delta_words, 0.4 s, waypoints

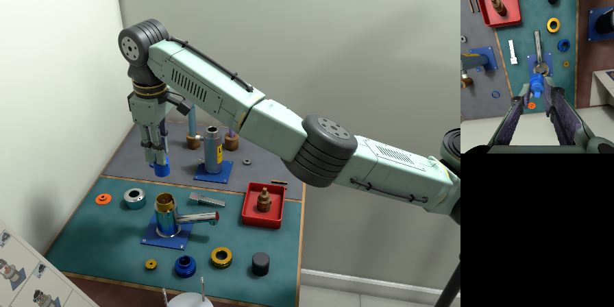R -155 522 688, 0 100 0, -31 0 -95, 23. Camera 1583, 0 61 79, 100 0 0

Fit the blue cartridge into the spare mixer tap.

R right 1 down 51 near 14 ccw 20 close 23
